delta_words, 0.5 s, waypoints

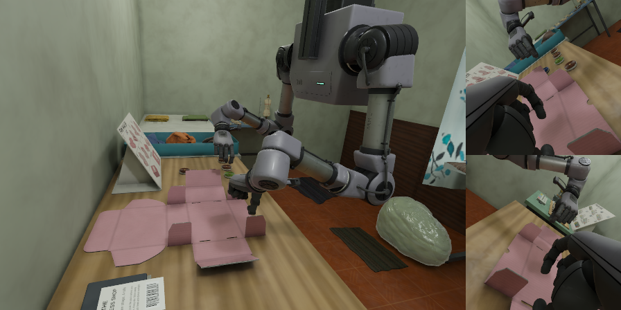R -5 340 934, 3 98 -20, 16 -20 -97, 20, tips 15 23 108, 23 70 109, 5 44 74, -11 40 66, -27 37 60. L 58 357 640, -8 97 22, 33 23 -92, 20, tips 15 -22 109, 23 -71 110, 5 -44 75, -11 -40 66, -27 -38 60. Base. Camera 1256, 2 31 95, 100 -6 0

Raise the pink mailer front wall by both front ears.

R right 0 tipaway 0 open 1t500500500i500500500m500500500l500500500 L right 16 up 6 near 10 tipnear 1 tipright 1t500500500i500500500m500500500r500500500l500500500 B500500500
